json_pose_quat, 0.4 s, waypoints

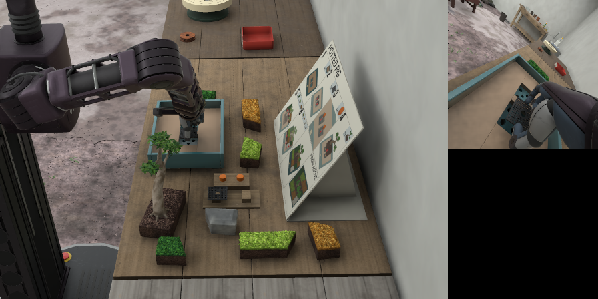R 390 85 47, 0 0 -100, 1 100 0, 27, tips 13 13 91, 13 67 91, 5 38 54, -8 35 48, -18 35 44. Base. Camera 496 -1222 957, 0 80 -59, 100 -1 -2
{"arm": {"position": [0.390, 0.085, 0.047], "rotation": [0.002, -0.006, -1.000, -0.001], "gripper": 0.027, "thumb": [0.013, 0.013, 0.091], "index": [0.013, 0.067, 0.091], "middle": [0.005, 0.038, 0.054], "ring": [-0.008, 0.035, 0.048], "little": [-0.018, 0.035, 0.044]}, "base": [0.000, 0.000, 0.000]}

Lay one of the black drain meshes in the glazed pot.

{"arm": {"position": [0.388, 0.086, 0.043], "rotation": [0.001, -0.006, -1.000, -0.001], "gripper": 0.012, "thumb": [0.013, 0.017, 0.090], "index": [0.014, 0.062, 0.090]}}
